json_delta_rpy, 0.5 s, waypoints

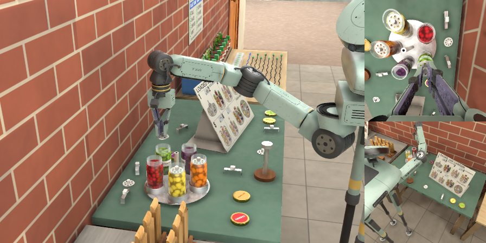R 807 60 202, 0 0 -100, 100 -6 0, 10. Base. Camera 423 1407 848, 21 -89 -40, -98 -22 -1

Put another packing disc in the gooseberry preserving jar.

{"arm": {"position": {"x": 1.1, "y": -6.1, "z": -5.5}, "rotation": {"roll": -0.1, "pitch": 0.0, "yaw": -0.1}, "grip": 0.00}, "base": {"forward": 0.0, "left": -0.1, "turn_left": 0.0}}
